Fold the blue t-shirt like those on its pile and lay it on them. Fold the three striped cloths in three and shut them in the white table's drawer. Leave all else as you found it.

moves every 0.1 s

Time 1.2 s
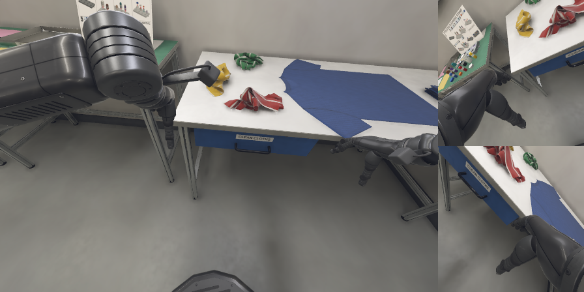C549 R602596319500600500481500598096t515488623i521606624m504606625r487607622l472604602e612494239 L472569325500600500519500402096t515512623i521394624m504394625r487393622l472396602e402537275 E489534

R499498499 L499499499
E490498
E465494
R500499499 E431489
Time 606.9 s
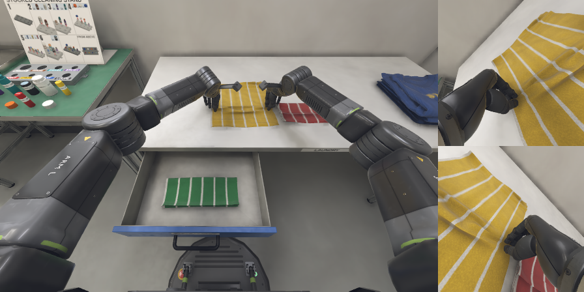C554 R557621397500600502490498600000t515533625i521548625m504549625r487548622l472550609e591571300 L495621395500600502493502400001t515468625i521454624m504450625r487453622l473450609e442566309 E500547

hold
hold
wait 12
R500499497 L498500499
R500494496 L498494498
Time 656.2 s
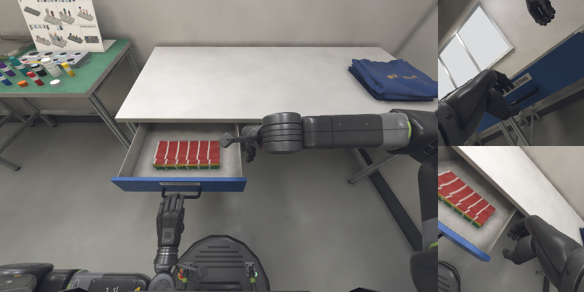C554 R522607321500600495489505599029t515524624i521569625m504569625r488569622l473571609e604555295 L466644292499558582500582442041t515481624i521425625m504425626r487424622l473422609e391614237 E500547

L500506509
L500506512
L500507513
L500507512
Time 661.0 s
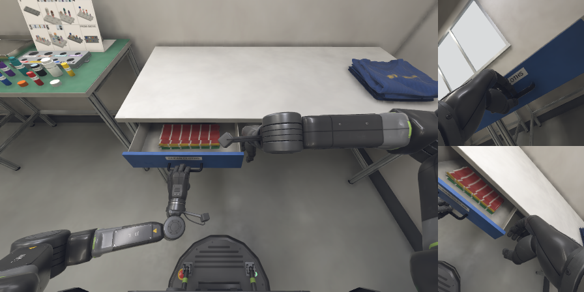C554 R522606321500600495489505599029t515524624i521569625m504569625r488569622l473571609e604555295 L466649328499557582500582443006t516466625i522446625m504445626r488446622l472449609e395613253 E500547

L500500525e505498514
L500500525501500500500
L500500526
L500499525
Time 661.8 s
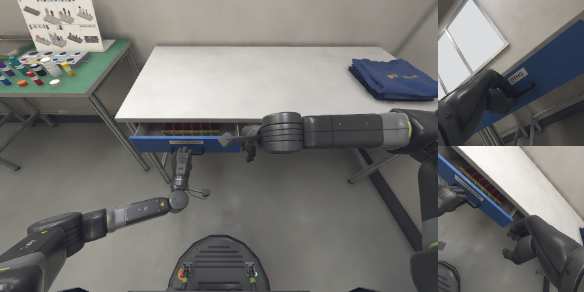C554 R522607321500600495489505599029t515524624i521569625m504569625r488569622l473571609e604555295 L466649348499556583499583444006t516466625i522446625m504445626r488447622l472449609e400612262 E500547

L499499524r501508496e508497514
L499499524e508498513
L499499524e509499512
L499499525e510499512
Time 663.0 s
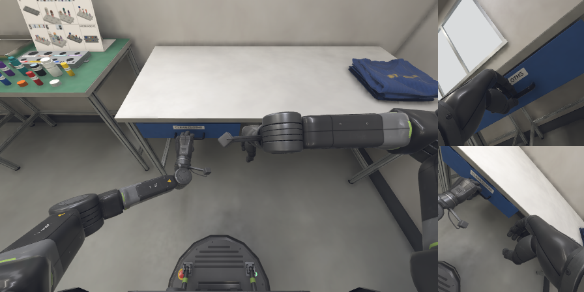C554 R522606321500600495489505599029t515524624i521569625m504569625r488569622l473571609e604555295 L466649370499556583500583444006t516466625i522446625m504445626r488447622l472449609e408610273 E500547

L499499507
L499499506
L499499504
L499499503
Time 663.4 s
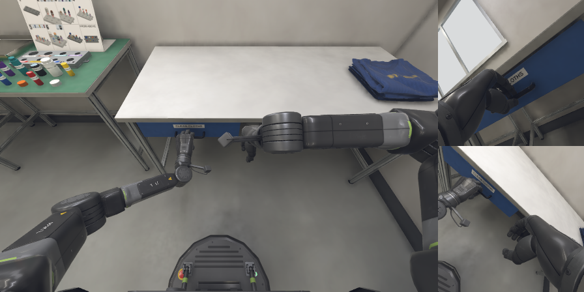C554 R522606321500600495489505599029t515524624i521569625m504569625r488569622l473571609e604555295 L466649372500556583500583444006t516466625i521446625m504445626r488447621l472449609e409610275 E500547

hold
hold
L499499501t502471488i499512495m500508496r501506497
L499499499t501489497i499504499m500503499r500502499
Lt500501500i500499500m500499500r500499500l500499500
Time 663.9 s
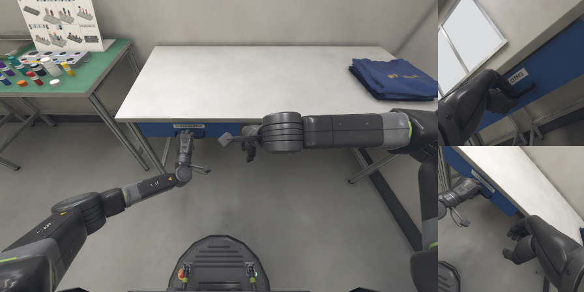C554 R522606321500600495489505599029t515524624i521569625m504569625r488569622l473571609e604555295 L466649372500556583500583444007t516468625i521446625m504445626r487447621l472449609e409610274 E500547

Lt500501500i500499500r500499500l500498500
L499500499500500500500t500501500i500498500m500498500r500498500l500497500
Lt500501500i500498500m500497500r500497500l500497500
Lt500504499i500494500m500493500r500492500l500494500
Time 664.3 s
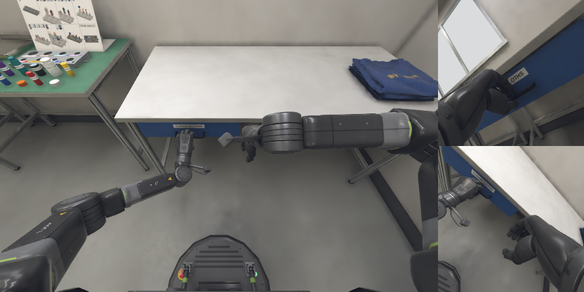C554 R522606321500600495489505599029t515524624i521569625m504569625r488569622l473571609e604555294 L466649372499556583500583444013t516470625i521443625m504442626r487444621l472445609e409610274 E500547

L500499499t500508499i500489500m500489499r500491500l499486500
Lt499511499i500485500m500487499r500488500l500481500
Lt499512500i500484500m500486500r500485500l500484501
Lt500507500m500490500r500487500l501488500
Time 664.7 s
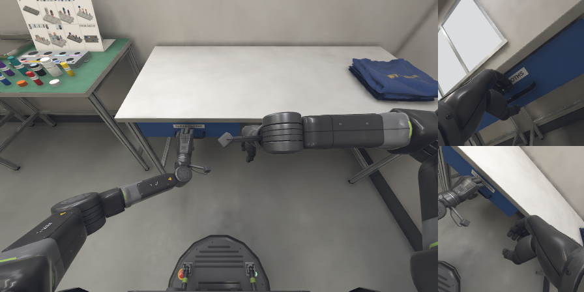C554 R522606320500600495489505599029t515524624i521569625m504569625r488569622l473571609e604555295 L466649372499556583500583444042t515483624i521425625m504426625r487427622l472425610e409610274 E500547

Ll501493500
Lt500501500
hold
hold
L500498498
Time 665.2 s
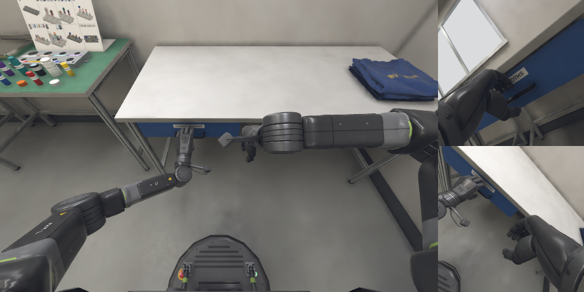C554 R522606320500600495489505599029t515524624i521569625m504569625r488569622l473571609e604555294 L466649372500556583500583444047t515485624i521422625m504422625r487422621l473420609e409610274 E500547

L500498497
L500498497
L500497496
L500496494
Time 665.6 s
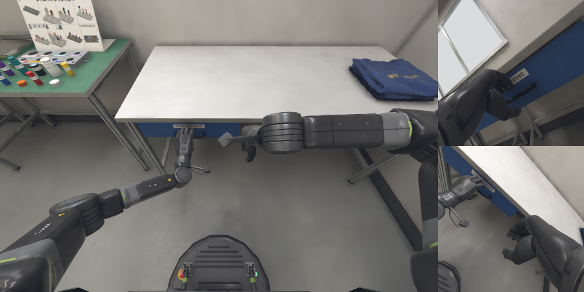C554 R522606320500600495489505599029t515524624i521569625m504569625r488569622l473571609e604555294 L466648371499556583500583444047t515485624i521422625m504422625r487422621l473420609e408610273 E500547

L500492489
L500487483
L500485480e487496493
L500485479e487495493
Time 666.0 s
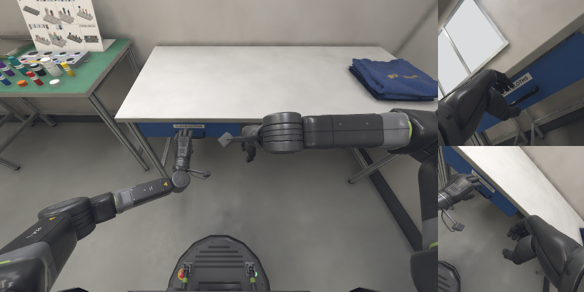C554 R522606321500600495489505599029t515524624i521569625m504569625r488569622l473571609e604555295 L466643364499556583500583444047t515485624i521422625m504422625r487422621l473420609e404610271 E500547

L499486478e487496492
L499487475
L499488470499500500500
L497489466498500500500
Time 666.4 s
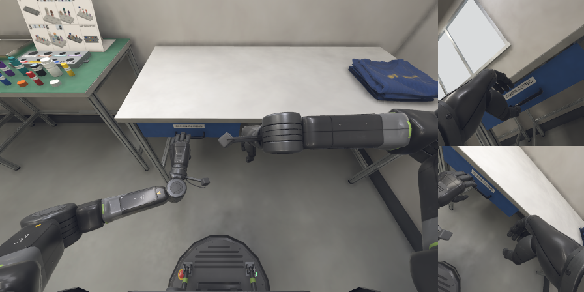C554 R522607321500600495489505599029t515524624i521569625m504569625r488569622l473571609e604555295 L465639354499556583500583444047t515485624i521422625m504422625r487422621l473420609e398608266 E500547

L497489463497500500500
L497489463e485495486
L497490463498500500500e486495487
L497491464498500500500e487496486
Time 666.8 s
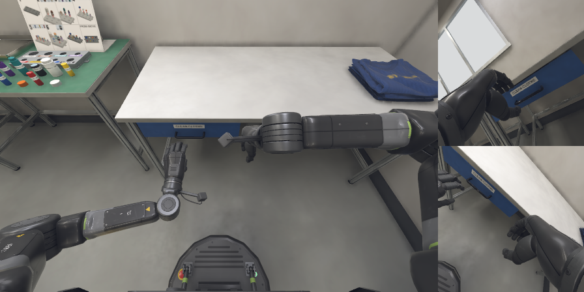C554 R522607321500600495489505599029t515524624i521569625m504569625r488569622l473571609e604555295 L464634336500560580500580440047t515485624i521422625m504422625r487422621l473420609e392607259 E500547

L497492469498500500500
L498493477
L499496488499500500500
hold
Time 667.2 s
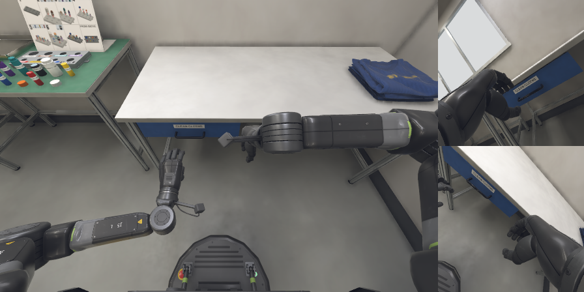C554 R522607321500600495489505599029t515524624i521569625m504569625r488569622l473571609e604555295 L463632328500561579500579439047t515485624i521422625m504422625r487422621l473420609e388606255 E500547

hold
hold
hold
hold
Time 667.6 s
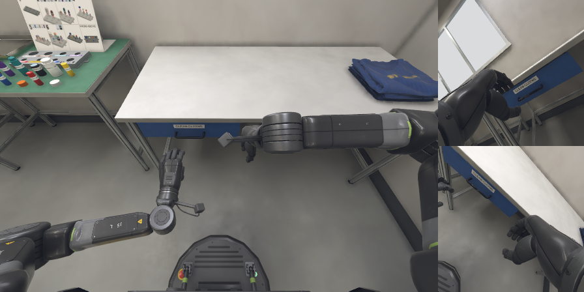C554 R522607321500600495489505599029t515524624i521569625m504569625r488569622l473571609e604555295 L463632329500562579500579438047t515485624i521422625m504422625r487422621l473420609e388606255 E500547

hold
hold
hold
hold
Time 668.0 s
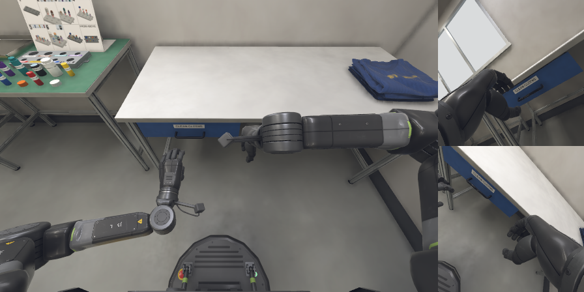C554 R522607321500600495489505599029t515524624i521569625m504569625r488569622l473571609e604555295 L463632329500561579500579439047t515485624i521422625m504422625r487422621l473420609e388606255 E500547

done
